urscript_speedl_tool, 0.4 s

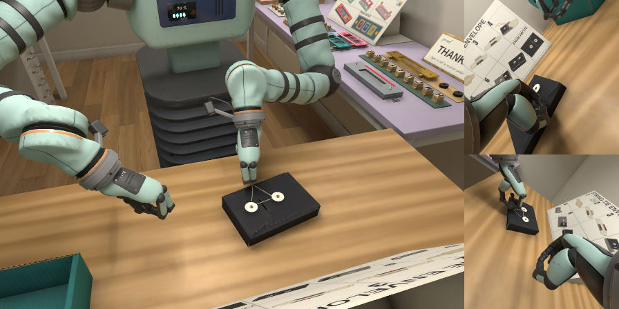R -139 420 357, 3 99 11, 97 0 -23, 0, tips 14 33 90, 16 43 91, 5 37 57. L 20 469 490, 0 100 -1, -12 1 99, 0, tips 14 -34 90, 16 -41 92, 6 -37 56. Base. Camera 1290, -1 63 78, 100 2 0

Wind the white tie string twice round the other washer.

speedl(in_tool([0.000, 0.001, 0.000, 0.00, 0.00, 0.00]), a=5) # right
rq_move(255) # right
set_thumb([0.000, 0.000, 0.000]) # right
set_index([0.000, 0.000, 0.000]) # right
set_middle([0.000, 0.000, 0.000]) # right
speedl(in_tool([-0.151, 0.070, 0.018, 0.00, 0.00, 0.00]), a=5) # left
rq_move(255) # left
set_thumb([0.000, 0.000, 0.000]) # left
set_index([0.000, 0.000, 0.000]) # left
set_middle([0.000, 0.000, 0.000]) # left
set_base([0.000, 0.000, 0.000])
